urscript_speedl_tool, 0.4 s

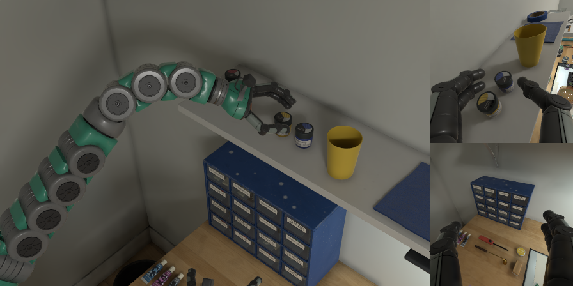R -34 1036 694, 29 36 88, 95 -6 -29, 126, tips 0 -75 146, 12 74 147, -12 74 147. L 115 806 969, 91 41 -6, -20 30 -93, 51, tips 0 34 146, 12 -33 147, -12 -34 147. Camera 2204, -3 67 74, 100 5 0

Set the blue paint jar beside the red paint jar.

speedl(in_tool([0.000, 0.000, 0.000, 0.00, 0.00, 0.00]), a=5) # right
rq_move(0) # right
set_thumb([0.000, 0.000, 0.000]) # right
set_index([0.000, 0.000, 0.000]) # right
set_middle([0.000, 0.000, 0.000]) # right
speedl(in_tool([-0.005, 0.002, 0.066, 0.00, 0.04, 0.00]), a=5) # left
rq_move(152) # left
set_thumb([0.000, 0.000, 0.000]) # left
set_index([0.000, 0.000, 0.000]) # left
set_middle([0.000, 0.000, 0.000]) # left
